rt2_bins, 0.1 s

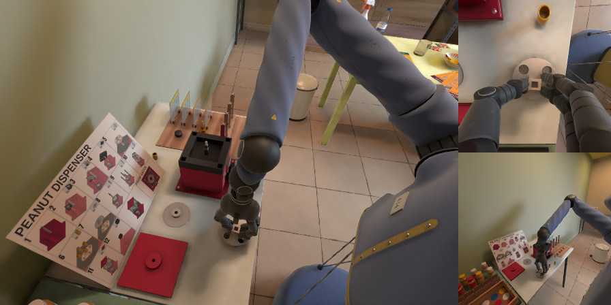R 516 99 32, 0 0 -100, -98 -21 0, 19, tips 0 -22 176, 15 20 178, -15 20 178. Base. Camera 402 451 788, 28 -61 -74, -89 -46 5

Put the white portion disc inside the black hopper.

0 128 128 129 128 128 128 248 128 128 128 128 128 128 128 128 128 128 128 128
